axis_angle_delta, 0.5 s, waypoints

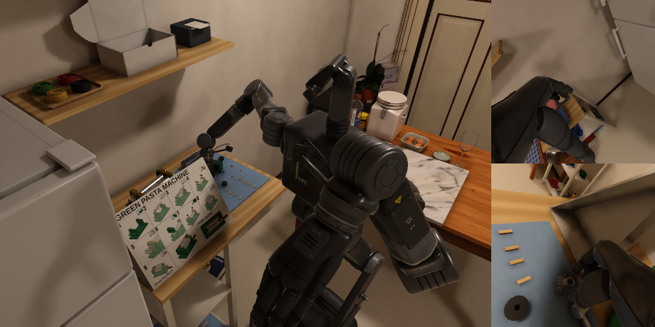R 126 -512 32, 0 1 -100, 66 75 0, 6, tips 15 30 125, 16 58 126, 6 44 73, -10 40 65, -21 39 58. L 513 322 622, 0 0 -100, -100 0 0, 96, tips 15 12 123, 21 -106 124, 4 -106 125, -13 -107 122, -28 -104 102. Base. Camera 746 514 1090, -50 -62 -61, -77 63 -2

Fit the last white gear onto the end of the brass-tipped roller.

right position: 0.0 -0.1 1.5; gripper: 0.0; thumb: 0.1 0.8 -0.2; index: 0.1 -0.9 -0.3; middle: 0.0 0.0 -0.6; ring: 0.0 0.0 -0.6; little: 0.0 0.1 -0.5
left position: 0.0 0.0 0.0
base: 0.0 0.0 0.0
